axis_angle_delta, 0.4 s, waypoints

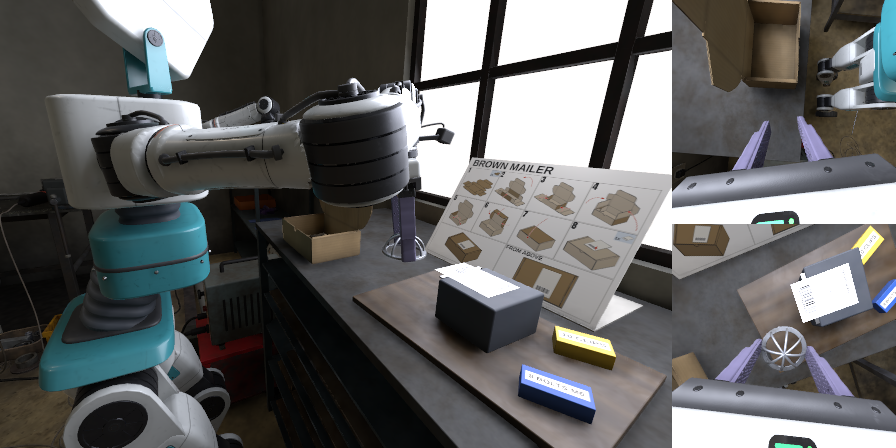R 457 -314 121, 11 -6 -99, -52 -85 0, 81. L 414 266 161, 0 -31 -95, -98 -18 6, 50. Base. Camera 68 -731 324, 48 83 -28, 87 -49 1

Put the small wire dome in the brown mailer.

right position: -1.7 8.5 2.3; rotation: -0.02 0.02 1.00 16.3; gripper: 7.6
left position: 0.0 0.0 0.0
base: 0.0 0.0 0.0
